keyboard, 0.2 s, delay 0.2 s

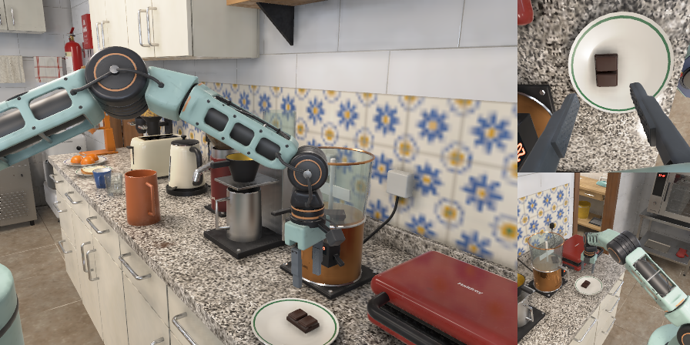R 100 413 734, 3 100 1, -69 3 -73, 54. Camera 1426, 0 25 97, 100 0 0

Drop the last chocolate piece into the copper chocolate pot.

> f3
